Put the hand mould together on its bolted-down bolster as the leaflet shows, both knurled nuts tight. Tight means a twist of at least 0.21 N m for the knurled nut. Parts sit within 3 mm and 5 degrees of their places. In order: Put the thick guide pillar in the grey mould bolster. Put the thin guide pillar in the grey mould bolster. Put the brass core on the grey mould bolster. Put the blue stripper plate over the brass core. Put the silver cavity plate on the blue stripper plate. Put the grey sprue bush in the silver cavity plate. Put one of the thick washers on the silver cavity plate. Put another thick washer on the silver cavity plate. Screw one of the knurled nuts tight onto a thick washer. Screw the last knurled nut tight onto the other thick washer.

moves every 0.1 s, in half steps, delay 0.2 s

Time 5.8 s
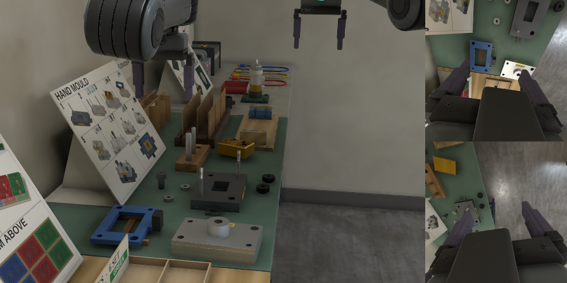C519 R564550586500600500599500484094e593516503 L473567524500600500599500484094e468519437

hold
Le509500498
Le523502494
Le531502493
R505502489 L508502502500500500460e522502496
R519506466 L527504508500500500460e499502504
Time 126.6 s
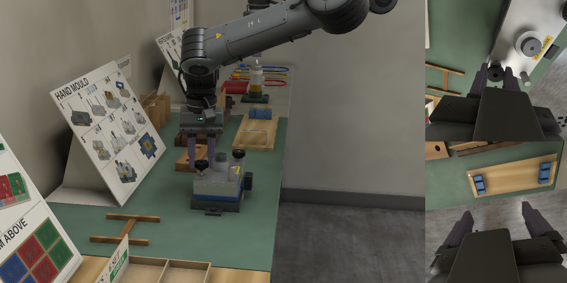C519 R533566662500600500514500599094e622523670 L492610535500600500600500501031e554515497

L502510501
hold
L500500500500500500500
L502500501
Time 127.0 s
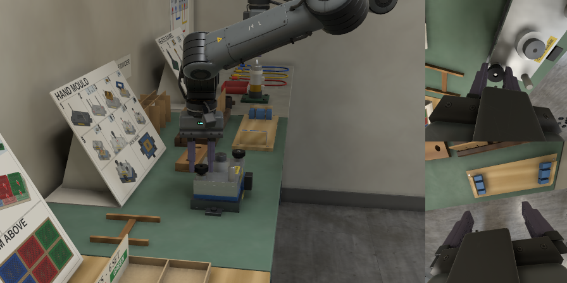C519 R533566662500600500514500599094e622523670 L492612535500600500600500501031e554516498

hold
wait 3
L501500502500508500500
L501500502500546500500
L501500502500586500500
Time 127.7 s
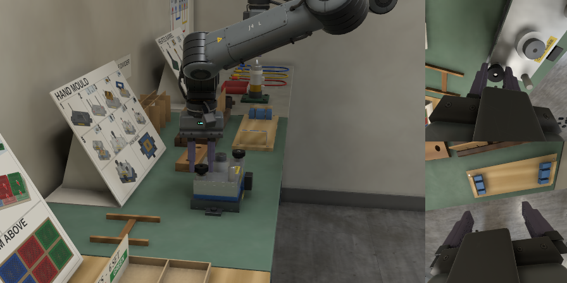C519 R533566662500600500514500599094e622523670 L492612535500600500600500500031e554516498

L501500502500604500500
L499500502500606500500
L499500502500608500500
L499500504500606500500
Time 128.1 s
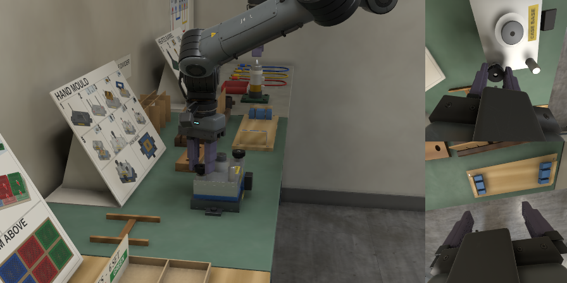C519 R533566662500600500514500599094e622523670 L492612535500600500580500440031e548511494

L499500504500606500500
L497500503500608500510
L496500505502608501500e476484495
L496500505502600501500
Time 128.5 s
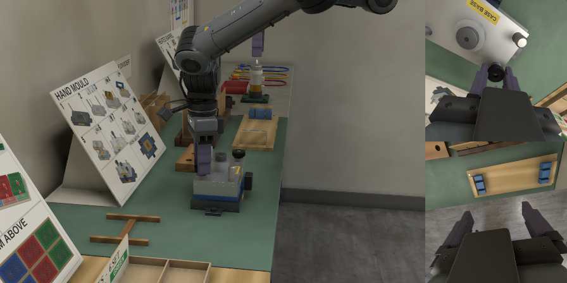C519 R533566662500600500514500599094e622523670 L493612535500600500511500401031e541506490

L498500508500560500500
L498500508500512500500
L500500500500454500500
L501500498500406500500
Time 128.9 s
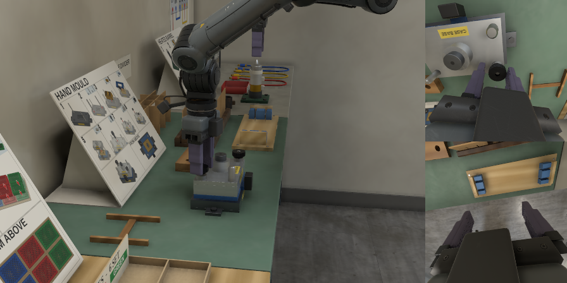C519 R533566662500600500514500599094e622523670 L492612536500600499455500411041e537503489

L500500500500386500500
L500500500500384500500
L501500498500384500500
L501502498500384500500e537528517
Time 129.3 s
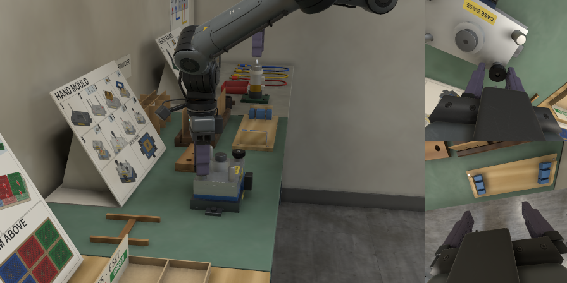C519 R533566662500600500514500599094e622523670 L492612536500600500534500406041e542507491

L500502500500384500500
L500500500500384500500
L498500499500384500500
L498500499500384500500
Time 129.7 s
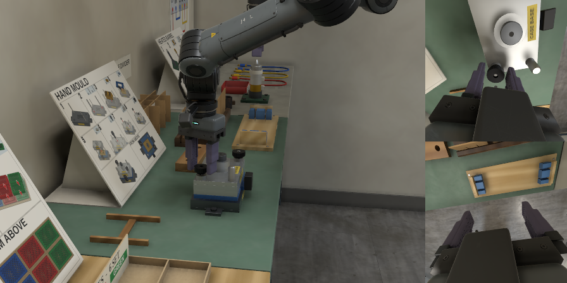C519 R533566662500600500514500599094e622523670 L492612535500600501590500457041e548511494

L500500500500384500500
L500500500501384498500e543536546
L500500500499384498500
L499500502498384499500
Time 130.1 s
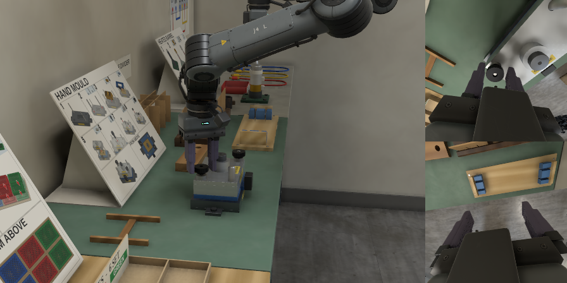C519 R533566662500600500514500599094e622523670 L492612535499600501590500544041e556518500

L498500499499384502500
L501502498500384500500
L500500500500384500500
L498500501498384499500
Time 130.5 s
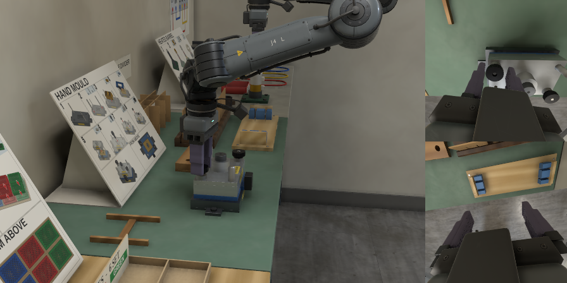C519 R533566662500600500514500599094e622523670 L492612535499600500511500599041e568527516

L500500500498384499500
L498500499500386500500
L499500498500386500500
L498498499498384501500
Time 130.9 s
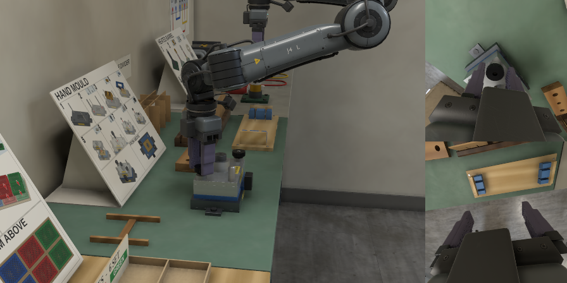C519 R533566662500600500514500599094e622523670 L492612535500600500437500578041e574530528

L498498499498384501500
L498500499498386501460
L498500499498386499500
L498498501500394500500
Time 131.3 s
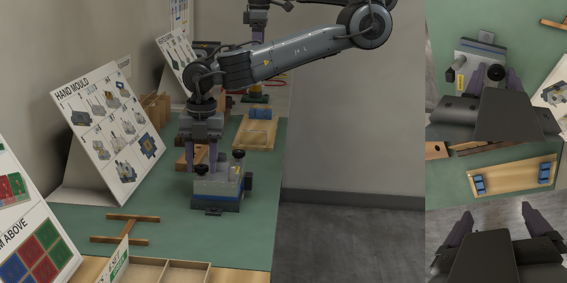C519 R533566662500600500514500599094e622523670 L492612535500600500401500488041e578531542

L498498501499436502500
L498500499498478501500
hold
hold
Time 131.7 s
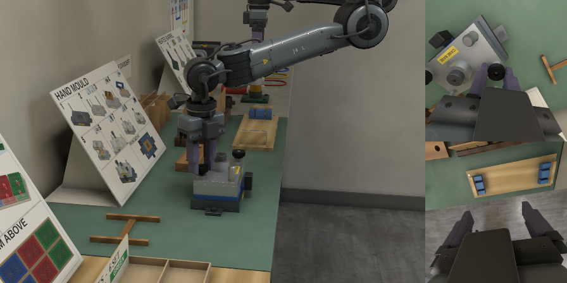C519 R533566662500600500514500599094e622523670 L492612535500600500419500441031e578531547

hold
hold
L500500500500552500500e501500475
L500500500500600500500
L501500498500614500500
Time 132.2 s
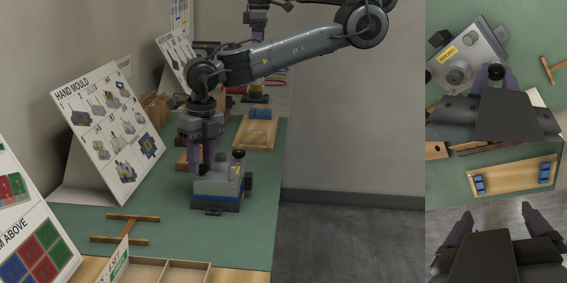C519 R533566662500600500514500599094e622523670 L492612535500600500417500445030e578531546

L501500498500618500500
L499500498500618500500
L499500498499618502500e483496445
L498500499499618502500
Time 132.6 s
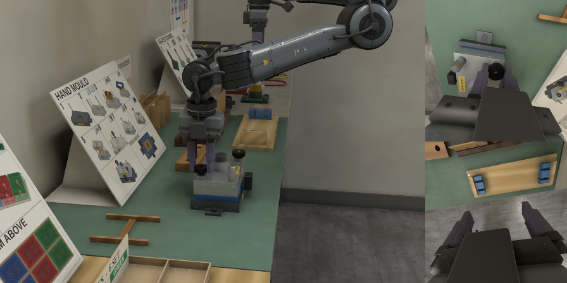C519 R533566662500600500514500599094e622523670 L492612535500600500408500539029e577531536

L496500499499618502500
L496500499499618502500
L496500501499618502500
L496500501499618502500
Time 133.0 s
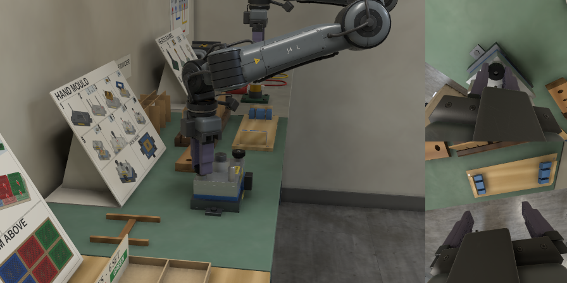C519 R533566662500600500514500599094e622523670 L493612535500600500462500593029e574529527

L495500503501618502500
L497500503501618502500
L497500503501618502500
L497500503502618501500
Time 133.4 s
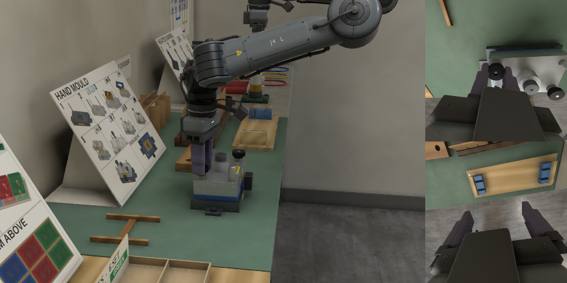C519 R533566662500600500514500599094e622523670 L493612534500600500549500587029e565525512

L498500506502618501500
L498500506502618501500
L500500506502618501500
L500500506502616501500
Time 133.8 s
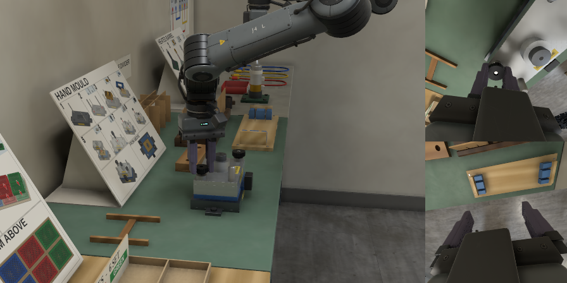C519 R533566662500600500514500599094e622523670 L492612534500600500600500504029e553516497

L501500504502616501500
L503500505502616501500
L503500505502618501500
L503500505502616501500
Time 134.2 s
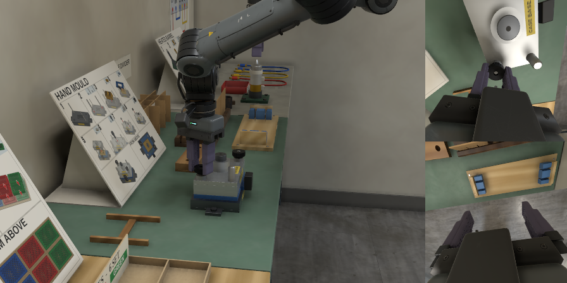C519 R533566662500600500514500599094e622523670 L492612534500600500566500425029e545509492

L503500503500616500512
L503500503501616498500
L504500501502608499500
L504500501502566501500
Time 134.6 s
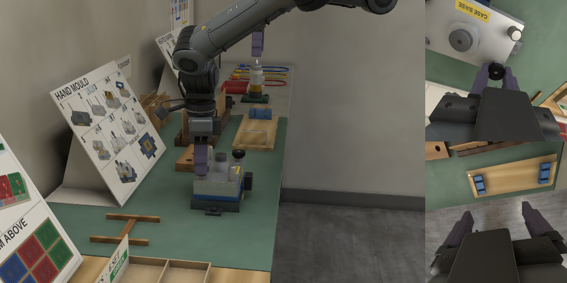C519 R533566662500600500514500599094e622523670 L492612535500600499493499400029e539505490

L504500499500514500500
L502500501501454498500e515512505
L498500501501406498500
L500502500500386500500
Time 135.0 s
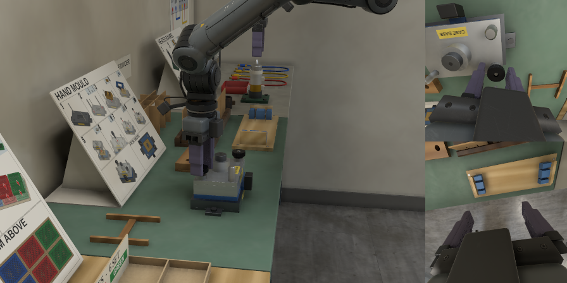C519 R533566662500600500514500599094e622523670 L492612535501600500469500405041e537503489

L500500500500384500500
L500500500500384500500
L498500499498384499500
L500500500498384499500e537530522
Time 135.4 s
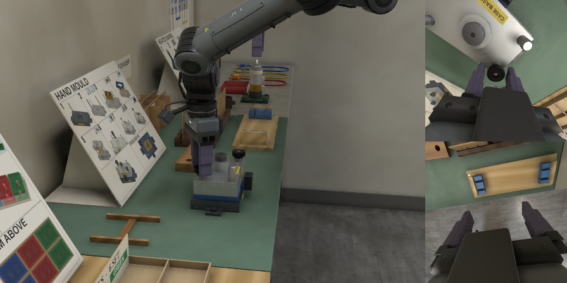C519 R533566662500600500514500599094e622523670 L492612535500600501554501416041e544508491

L499500502500382500500
L502502501500384500500
L498500499500384500500
L498500501500384500500
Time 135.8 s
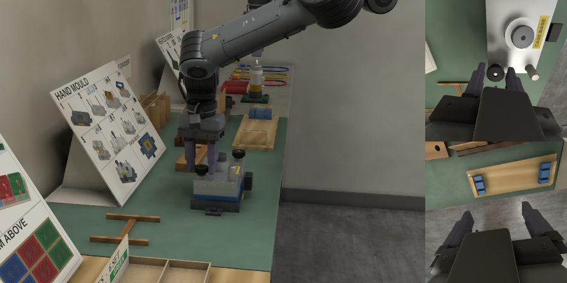C519 R533566662500600500514500599094e622523670 L492612535500600501599500490041e552514496

L500500500500384500500
L500500500500384500500e543536551
L500500500498384499500
L501502502500384500500
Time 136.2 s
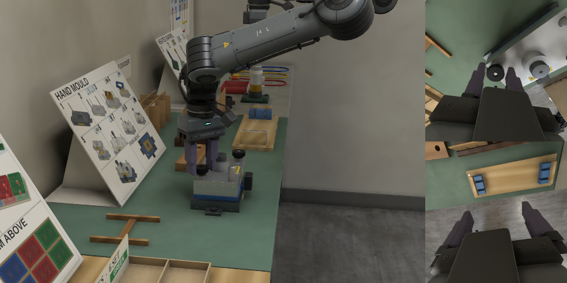C519 R533566662500600500514500599094e622523670 L492612535499600501570500571041e561521505

L500500500500384500500
L501500498500384500500
L498500501500384500500
L500500500498386499500
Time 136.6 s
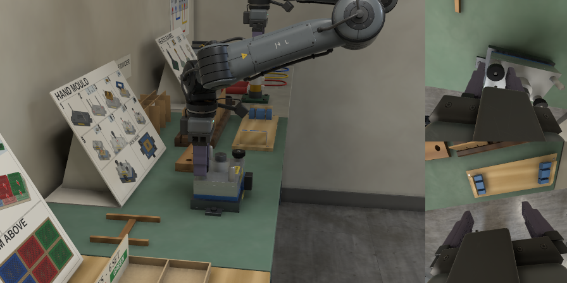C519 R533566662500600500514500599094e622523670 L492612535499600500488499599041e570528519

L498500499498386499500
L498500499500386500500
L498500501499386502500
L498498501498384501500
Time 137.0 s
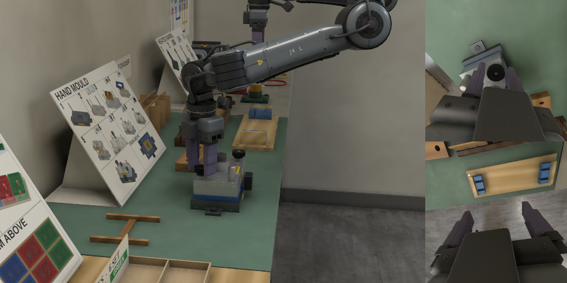C519 R533566662500600500514500599094e622523670 L492612535500600500421500562041e575530531

L498498499498384499460
L498498499498386499500
L498500501498394501500e501500523
L498500501498434501500
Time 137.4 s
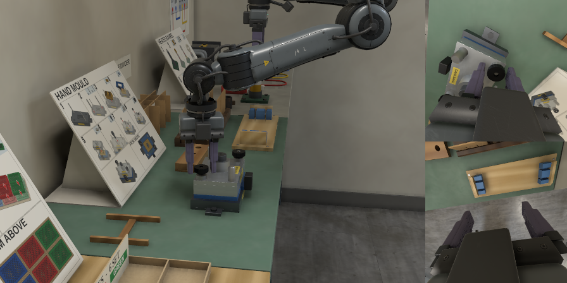C519 R533566662500600500514500599094e622523670 L492612535501600500403501477041e578531542

hold
hold
L500500500500502500500
hold
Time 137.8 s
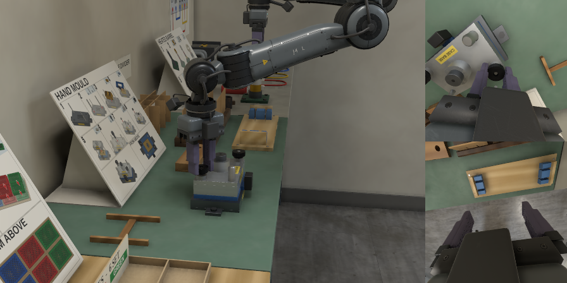C519 R533566662500600500514500599094e622523670 L492612535500600500419500441031e578531545

hold
L500500500500550500500
L500500500500600500500
L500500500500616500500e498498458
L500500500500616500500
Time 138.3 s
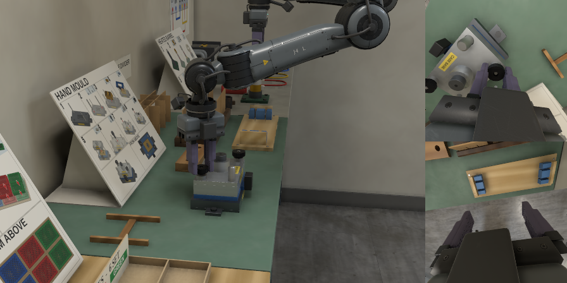C519 R533566662500600500514500599094e622523670 L492612535500600500407500464031e578531544

L499500498500618500500
L498500499502618501500
L498500499500618500500e478492441
L498500499499618502500
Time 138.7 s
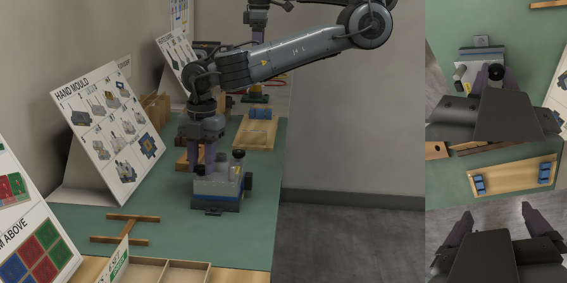C519 R533566662500600500514500599094e622523670 L492612535500600499413500550029e577530535

L498500501501618502500
L498500501500616500500
L498500501500618500500
L498500501502618501500
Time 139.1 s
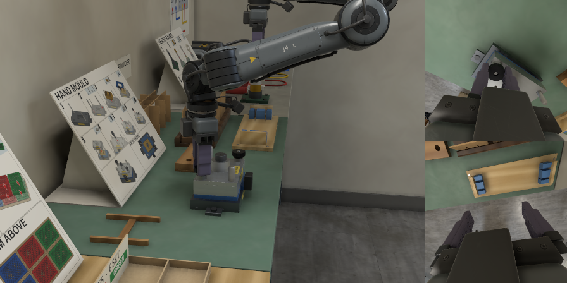C519 R533566662500600500514500599094e622523670 L492612535500600500484500599029e572528522

L497500503502618501500
L497500503502618501500
L499500504502618501500
L499500504502618501500
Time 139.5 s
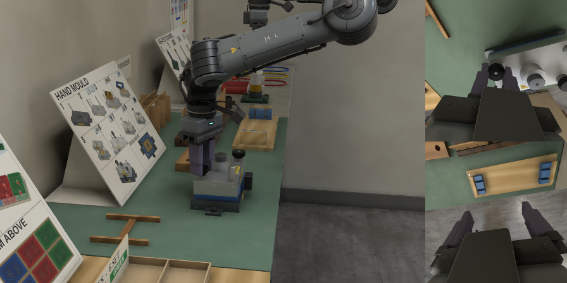C519 R533566662500600500514500599094e622523670 L492612534500600500575500566029e560521504

L499500504502618501500
L501500504502616501500
L501500504500616500500
L501500504500616500500
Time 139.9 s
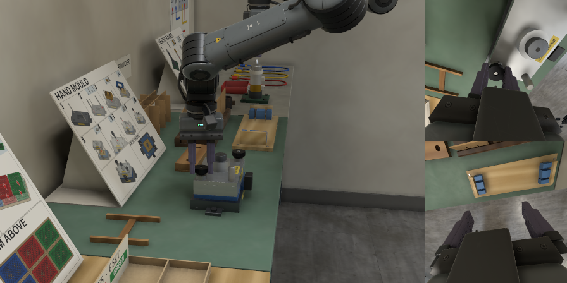C519 R533566662500600500514500599094e622523670 L492612534500600500600500493029e553515497

L501500504502616501500
L503500503502616501500
L503500503500616500500
L503500503501616498512
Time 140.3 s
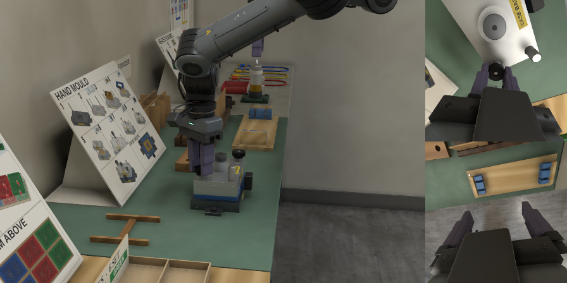C519 R533566662500600500514500599094e622523670 L492613534500600500557500418029e544508492

L503500503501616498500
L504500501502610501500e481484492
L504500501502568501500
L499500498500514500500
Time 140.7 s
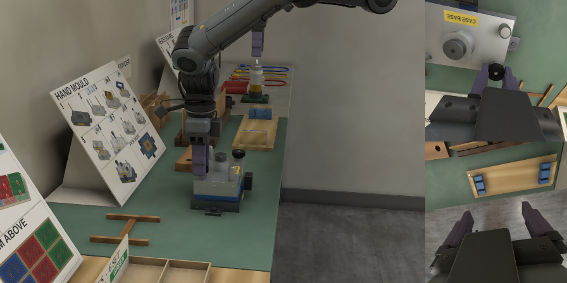C519 R533566662500600500514500599094e622523670 L492613535500600500472500404036e537503490

L496498499500454500500
L499500502500406500500
L502502501500386500500
L500500500500382500500
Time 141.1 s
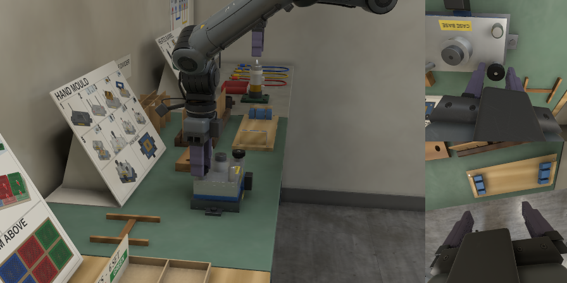C519 R533566662500600500514500599094e622523670 L492612535500600500478500402041e537503489

L500500500499384498500
L500500500501384498500
L500500500500384500500e537528517
L500500500498384499500
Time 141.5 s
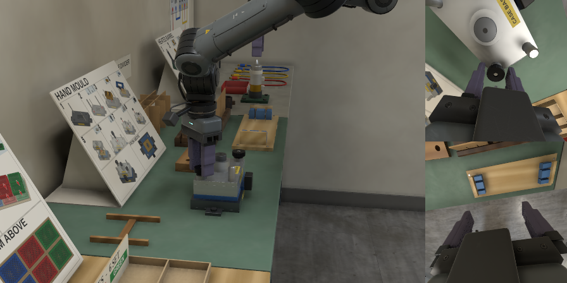C519 R533566662500600500514500599094e622523670 L492613535501600501563500422041e543508491

L499500502498384499500
L498500499500384500500
L500502500500384500500
L502502501500384500500e544534542
